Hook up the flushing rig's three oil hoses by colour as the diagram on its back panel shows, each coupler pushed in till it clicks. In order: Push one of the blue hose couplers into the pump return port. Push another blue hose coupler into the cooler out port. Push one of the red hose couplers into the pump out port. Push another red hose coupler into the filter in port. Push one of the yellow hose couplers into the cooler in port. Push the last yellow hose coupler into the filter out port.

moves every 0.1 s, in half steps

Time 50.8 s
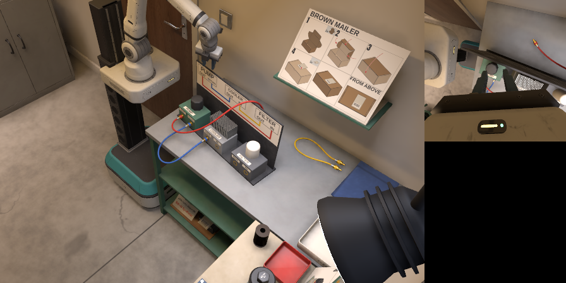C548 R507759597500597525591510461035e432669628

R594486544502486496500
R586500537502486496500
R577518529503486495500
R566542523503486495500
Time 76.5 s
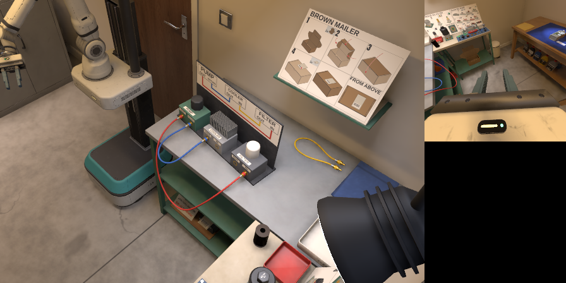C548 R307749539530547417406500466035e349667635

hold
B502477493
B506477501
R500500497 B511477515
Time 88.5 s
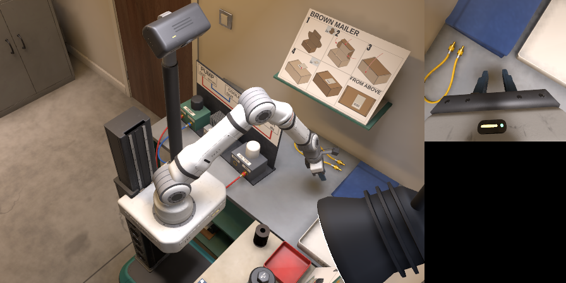C548 R631818487547588496486503401032e543701464

R563530581503524503500
R564532579504522502500
R563530578507522502500
R558526572508522501500
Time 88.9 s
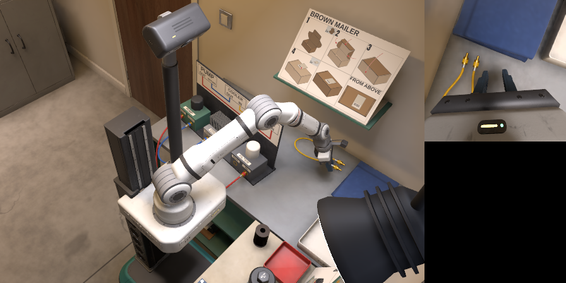C548 R644825505543590491469505405032e552719475

R549522561507520499500
R537516547507514499500
R524510532506508498500
R516506516503504497500
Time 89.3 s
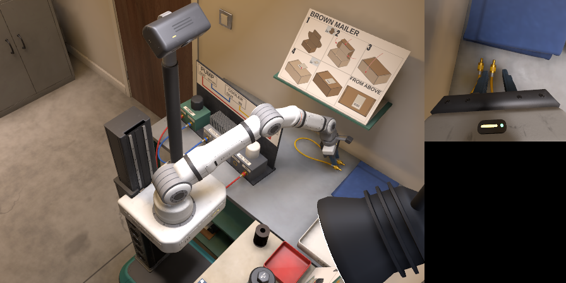C548 R652829515542590490458510410032e556733481

R505502506502502499500
R501500502
hold
hold
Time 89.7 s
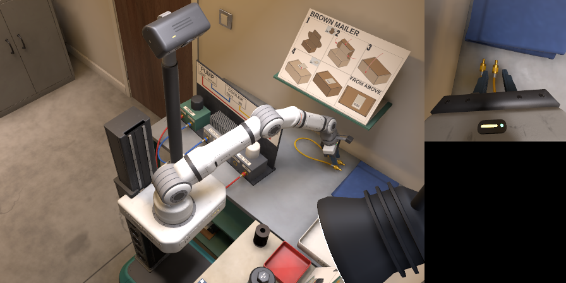C548 R653829516542590490458510410032e556734481

R502508499
R502516499
R503528497
R503536497500502500500
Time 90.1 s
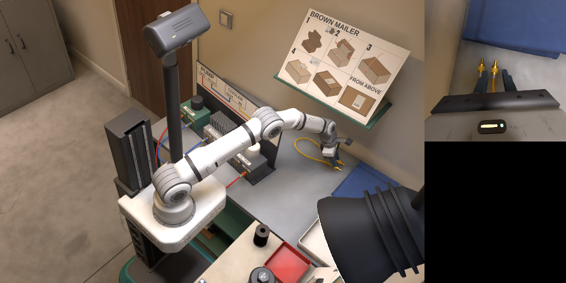C548 R653833516542590490458510410032e557737482

R506540498
R506538500
R507532502
R507524502
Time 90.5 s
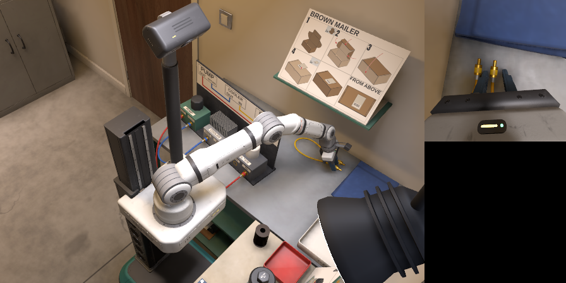C548 R655841516542590490457510410032e559743482

R506518500
R504512502
hold
hold
hold
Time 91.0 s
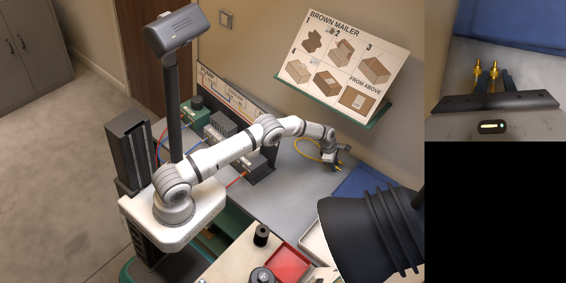C548 R656843516542590490457510410032e559746482

R501504502502500499468
hold
hold
hold
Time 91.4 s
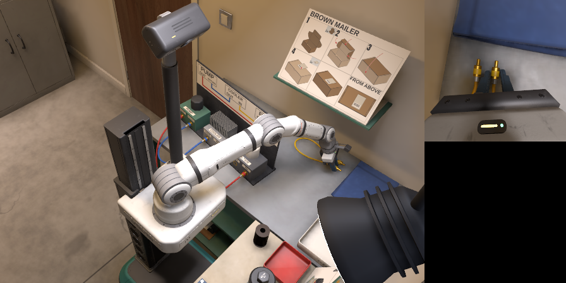C548 R656843516543590490457510410019e559746482

hold
hold
hold
hold
R500496500
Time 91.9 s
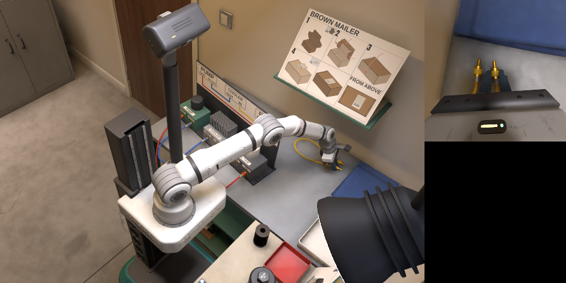C548 R656843516543590490457511410016e559746482

R499488498
R499474498
R496462493498498501500
R490454482497494503500
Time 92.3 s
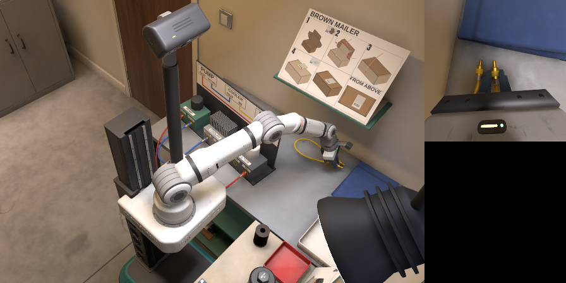C548 R655837515542590490458510410016e559742482

R484454469497492503500
R476460450497488503500
R466470432495482504500
R459480417494478505500
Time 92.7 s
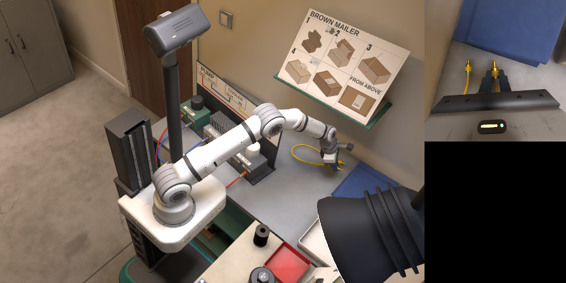C548 R649830503542591492468507406016e556727476

R454484408494478505500
R451486405494478502500
R448486408496476501500
R441482417497476500500
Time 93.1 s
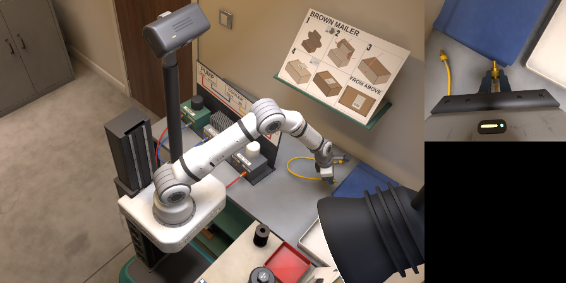C548 R639827483542591496485503401016e552712464

R434478425497476500500
R426472434499474498500
R420468442499474496500
R415466449499474496500
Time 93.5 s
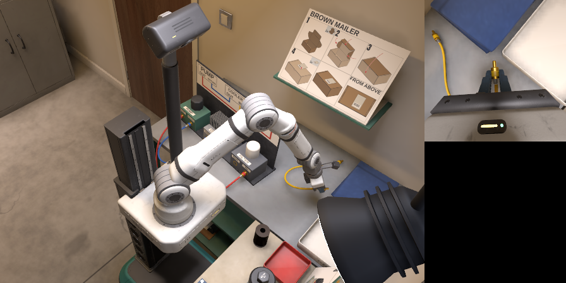C548 R623821470545589503504502400016e543697454

R412464454500474494500
R409464454502476493500
R409464454501478492500
R410466455499480490500
